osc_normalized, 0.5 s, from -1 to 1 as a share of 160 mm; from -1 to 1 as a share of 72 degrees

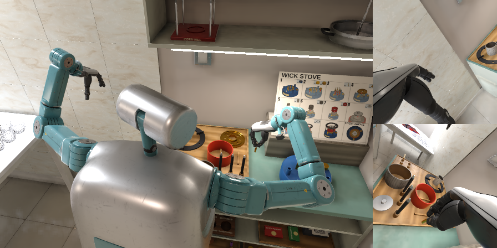R 495 -287 180, 0 1 -100, 38 92 1, 0, tips 16 38 124, 24 51 125, 6 53 125. L 432 449 357, 0 0 -100, -100 0 0, 96, tips 15 12 123, 21 -106 124, 4 -106 125. Base. Camera -368 -271 940, 74 26 -62, 32 -95 -2

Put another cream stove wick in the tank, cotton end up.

[0.113, -0.740, 0.006, 0.000, 0.000, 0.000, 1.00, 0.000, 0.000, 0.000, 0.000, 0.000, 0.000, 0.000, 0.000, 0.000, 0.000, 0.000, 0.000, 0.000, 0.000, 0.000, -1.00, 0.000, 0.000, 0.000, 0.000, 0.000, 0.000, 0.000, 0.000, 0.000, 0.000, 0.000, 0.000]
